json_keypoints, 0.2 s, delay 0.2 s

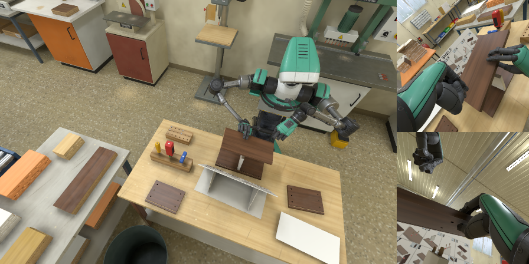R 553 -182 237, 99 10 -2, 3 -4 100, 8, tips 12 34 124, 24 55 126, 7 59 126, -11 43 56, -22 42 51. L 532 -36 304, 6 -17 -98, -84 53 -14, 0, tips 21 -44 80, 18 -47 124, 6 -44 74, -10 -41 66, -22 -39 60. Base. Camera 1310 -230 1209, -57 -19 -80, -35 94 3
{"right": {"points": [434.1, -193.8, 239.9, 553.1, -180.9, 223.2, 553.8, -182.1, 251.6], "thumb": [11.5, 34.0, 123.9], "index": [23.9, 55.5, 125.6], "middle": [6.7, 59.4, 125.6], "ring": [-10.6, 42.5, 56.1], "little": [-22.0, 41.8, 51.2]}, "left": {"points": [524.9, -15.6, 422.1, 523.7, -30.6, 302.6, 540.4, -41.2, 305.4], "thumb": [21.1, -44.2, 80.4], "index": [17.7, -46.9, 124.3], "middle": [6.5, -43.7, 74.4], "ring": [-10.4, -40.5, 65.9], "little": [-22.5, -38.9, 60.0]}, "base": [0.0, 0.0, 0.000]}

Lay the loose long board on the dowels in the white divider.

{"right": {"points": [432.8, -198.2, 233.2, 552.2, -185.6, 223.8, 552.2, -186.4, 243.7], "thumb": [25.7, 84.9, 90.0], "index": [17.1, 28.7, 111.0], "middle": [4.3, 32.9, 107.6], "ring": [-10.8, 42.7, 55.7], "little": [-21.3, 40.9, 52.0]}, "left": {"points": [524.2, -17.9, 417.5, 523.9, -33.5, 298.1, 540.4, -44.4, 301.1], "thumb": [21.1, -43.8, 80.4], "index": [17.6, -47.4, 124.7], "middle": [6.5, -43.7, 74.3], "ring": [-10.4, -40.6, 65.8], "little": [-22.7, -38.6, 60.6]}, "base": [-0.2, 0.1, 0.000]}
